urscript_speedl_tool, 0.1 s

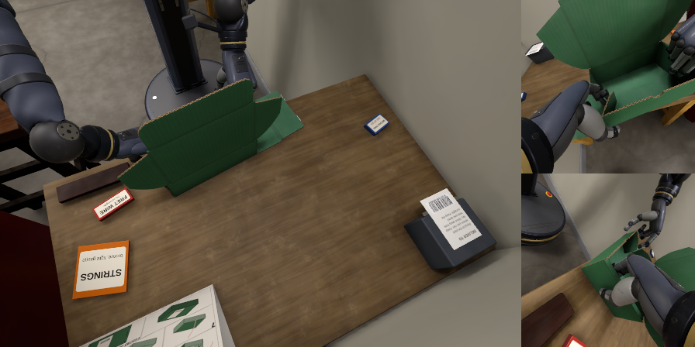R -217 596 284, 18 97 -15, 65 0 76, 5, tips 16 34 124, 23 56 124, 6 52 124, -10 43 54, -22 42 51. L -63 578 430, -31 93 -19, -52 0 85, 54, tips 15 -13 124, 23 -84 125, 6 -81 125, -10 -40 67, -22 -39 59. Base. Camera 631, 4 92 39, 100 -5 0

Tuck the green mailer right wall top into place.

speedl(in_tool([0.000, 0.000, 0.000, 0.00, 0.00, 0.00]), a=5) # right
rq_move(255) # right
set_thumb([0.000, 0.000, 0.000]) # right
set_index([0.000, 0.000, 0.000]) # right
set_middle([0.000, 0.000, 0.000]) # right
set_ring([0.000, 0.000, 0.000]) # right
set_little([0.000, 0.000, 0.000]) # right
speedl(in_tool([-0.047, -0.009, -0.015, 0.00, 0.00, 0.00]), a=5) # left
rq_move(90) # left
set_thumb([0.000, 0.050, 0.000]) # left
set_index([0.000, -0.051, -0.001]) # left
set_middle([0.000, -0.058, 0.000]) # left
set_ring([0.000, 0.000, 0.000]) # left
set_little([0.000, 0.000, 0.000]) # left
set_base([0.000, 0.000, 0.00])
